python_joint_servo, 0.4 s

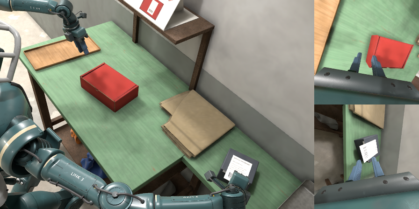R joints 120 80 -114 37 -50 73 -153, 461 -718 943, 72 18 -67, 65 16 75, 30. L joints 124 38 -116 91 -61 69 48, 523 153 947, 18 -25 -95, 3 -97 25, 30. Torso joints 241. Base. Camera -112 -774 1780, 56 41 -72, 67 -73 11
right.servo_j([2.093, 1.403, -1.983, 0.638, -0.871, 1.273, -2.670])
right.gripper.move(0.030)
left.servo_j([2.172, 0.668, -2.024, 1.591, -1.067, 1.210, 0.845])
left.gripper.move(0.030)
torso.move(0.241)
base.move(0.000, 0.000, 0.000)

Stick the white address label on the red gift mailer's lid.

right.servo_j([2.035, 1.420, -1.977, 0.659, -0.796, 1.217, -2.705])
right.gripper.move(0.027)
left.servo_j([2.172, 0.667, -2.023, 1.590, -1.066, 1.211, 0.845])
